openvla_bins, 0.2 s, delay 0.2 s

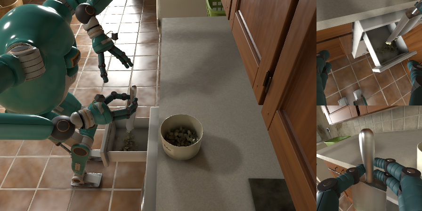R -91 -18 847, 80 -35 49, 58 66 -47, 10, tips 0 -13 145, 12 13 146, -12 13 146. L -157 -133 982, 45 85 26, -48 48 -74, 126, tips 0 75 145, 12 -74 147, -12 -74 147. Camera 677, -5 -71 -70

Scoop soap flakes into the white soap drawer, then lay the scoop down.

138 123 118 134 129 160 0 128 128 128 128 128 128 128 128 128 128 128 128 128 128 128 255 128 128 128 128 128 128 128 128 128
